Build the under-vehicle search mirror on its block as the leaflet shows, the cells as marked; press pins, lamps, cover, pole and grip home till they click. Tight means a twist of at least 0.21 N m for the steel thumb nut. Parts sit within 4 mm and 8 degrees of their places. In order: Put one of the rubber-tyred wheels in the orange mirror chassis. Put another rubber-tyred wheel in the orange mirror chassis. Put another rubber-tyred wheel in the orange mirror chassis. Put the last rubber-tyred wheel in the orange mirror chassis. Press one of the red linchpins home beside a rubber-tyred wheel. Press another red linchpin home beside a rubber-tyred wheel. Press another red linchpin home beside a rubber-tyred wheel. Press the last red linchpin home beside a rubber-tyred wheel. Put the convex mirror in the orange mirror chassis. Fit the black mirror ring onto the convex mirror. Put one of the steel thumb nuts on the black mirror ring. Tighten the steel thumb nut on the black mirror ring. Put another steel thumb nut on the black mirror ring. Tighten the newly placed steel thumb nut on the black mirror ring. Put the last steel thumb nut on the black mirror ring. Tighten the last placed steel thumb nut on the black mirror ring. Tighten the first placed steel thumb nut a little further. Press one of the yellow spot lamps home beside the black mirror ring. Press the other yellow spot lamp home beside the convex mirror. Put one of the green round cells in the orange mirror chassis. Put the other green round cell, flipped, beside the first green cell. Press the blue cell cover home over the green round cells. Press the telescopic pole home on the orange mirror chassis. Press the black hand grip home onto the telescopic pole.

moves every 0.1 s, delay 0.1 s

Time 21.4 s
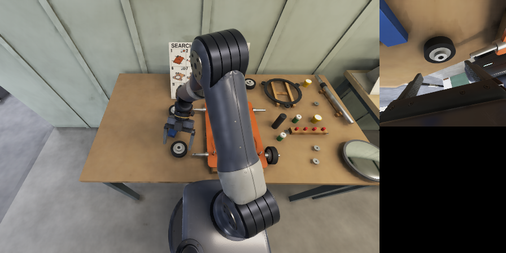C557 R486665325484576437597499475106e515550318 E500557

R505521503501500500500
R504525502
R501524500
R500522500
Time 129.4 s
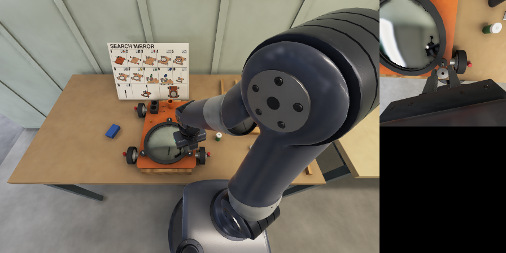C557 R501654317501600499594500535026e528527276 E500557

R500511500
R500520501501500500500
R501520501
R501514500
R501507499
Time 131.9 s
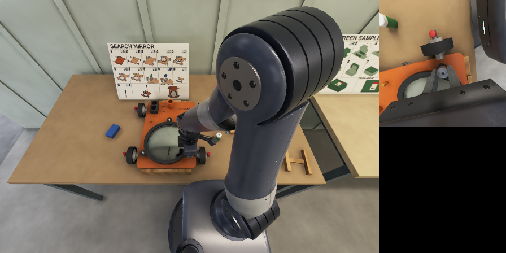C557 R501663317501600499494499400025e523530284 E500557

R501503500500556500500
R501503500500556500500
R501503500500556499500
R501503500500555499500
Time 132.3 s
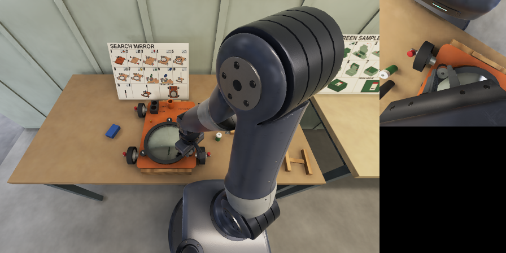C557 R501663317500600499422500437025e523530284 E500557

R501503500500555500500
R501503500500555500500
R501503500500556499500
R501503500500555499500
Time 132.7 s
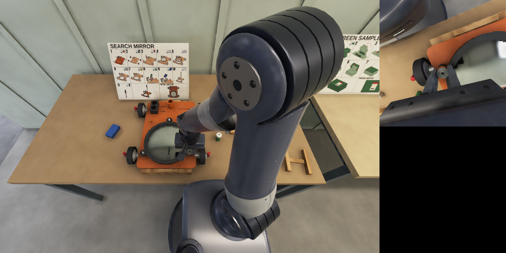C557 R501663317500600499401500514025e523530284 E500557

R501503500500555500500
R501503500500556500500
R501503500500556500500
R501503500500556499500
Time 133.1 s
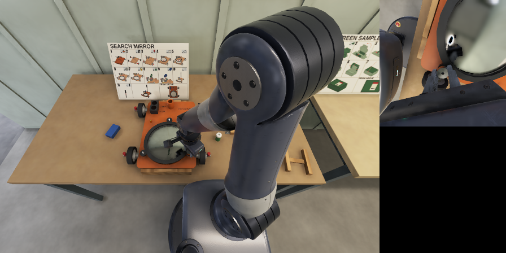C557 R501663317500600500443500582025e523530284 E500557

R501503500500556499500
R501503500500556500500
R501503500500555500500
R501503500500551500500
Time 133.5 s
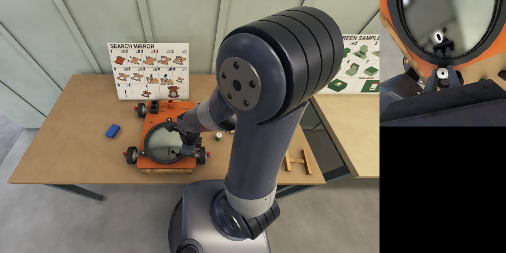C557 R501663317500600500523500597025e523530284 E500557

R501503500500533500500
hold
hold
hold
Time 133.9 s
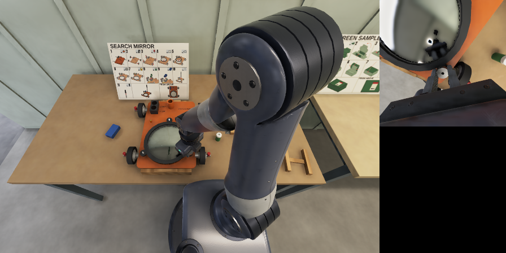C557 R501663317500600500566500575025e523530284 E500557

R500500500
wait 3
R500500500500500500511
hold
hold
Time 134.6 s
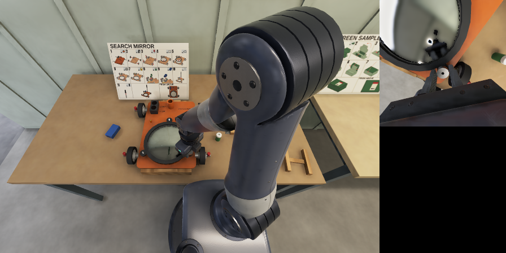C557 R501663317500600500566500575036e523530284 E500557

R501501500
R501501500500492500500
R501502500500471500500
R500503500500453500500
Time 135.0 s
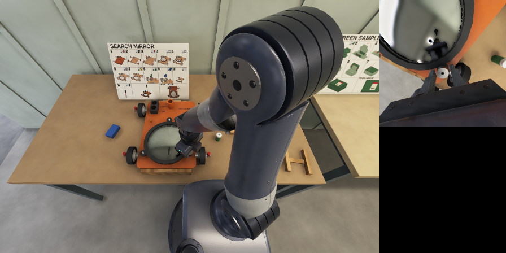C557 R501663317500600500558500582036e523530284 E500557

R500502500500446500500
R500501500500445500500
R501500500500445500500
R501500500499444500500
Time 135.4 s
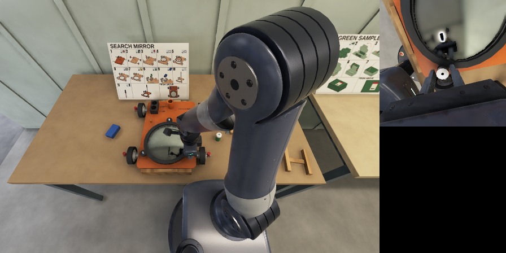C557 R501664317501600500481500598036e522530285 E500557

R500500500499445500500
R500501500500445501500
R501501499500445501500
R501500499500445500500
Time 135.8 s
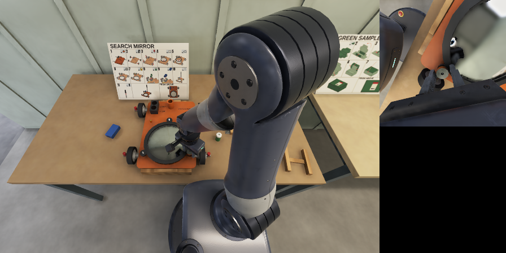C557 R501664317500600499415501553036e522530285 E500557

R500500500500445500500
R500500500500445500500
R500501500500445500500
R500501500500445500500
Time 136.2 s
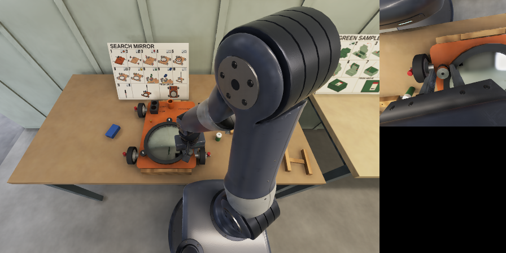C557 R501664317501600499404501473036e522530285 E500557

R500500500500445500500
R501500500500445500500
R501500500500445500500
R500501500499445500500
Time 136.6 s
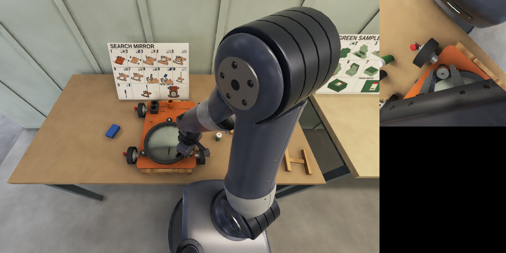C557 R501664317501600500455500411036e522530285 E500557

R500501500499445500500
R501500500500445500500
R501500500500445500500
R500500500500446501500
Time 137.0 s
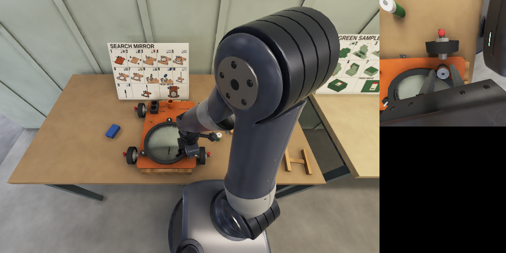C557 R501664317501600499536499407036e522530285 E500557

R500501500500446501500
R501501499500445500500
R500500500500445500500
R500500500500445500500
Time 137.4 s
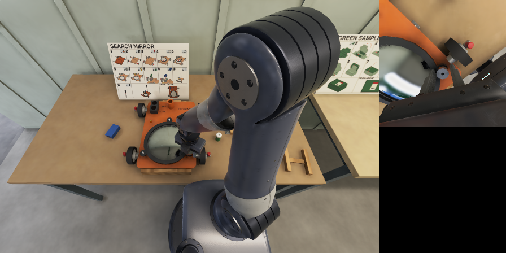C557 R501664317501600499593499463036e522530285 E500557

R500500500500446500500
R500500500500453500500
R500500500500474501500
R501501500500492501464
